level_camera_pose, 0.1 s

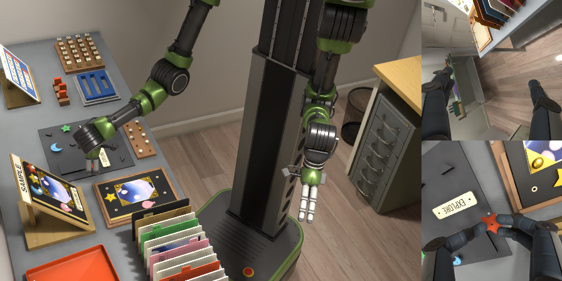R -299 1400 1347, -2 100 8, 8 9 -99, 13, tips 0 -16 129, 12 15 131, -12 15 130. L 352 1194 998, -16 65 -74, 13 76 64, 126, tips 0 75 145, 12 -74 147, -12 -74 147. Base. Camera 1434, 5 68 73, 100 -8 0
R425850587498600508508509401013t500500500i500500500m500500500 L588799499484565426513576564126t500500500i500500500m500500500 B500500500

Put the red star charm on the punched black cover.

R435851574499600508510508401000t500503498i500497499m500497499
